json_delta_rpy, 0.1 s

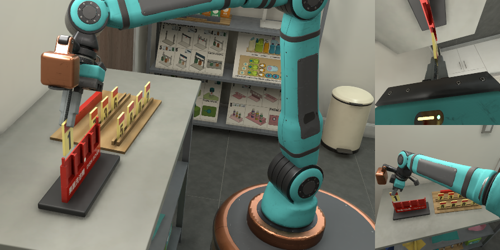R 555 557 207, -6 53 -85, -100 -10 0, 5. Camera 107 1343 673, 21 -86 -46, -96 -28 8

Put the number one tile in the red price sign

{"arm": {"position": {"x": -0.1, "y": 0.9, "z": -6.1}, "grip": 0.00}}
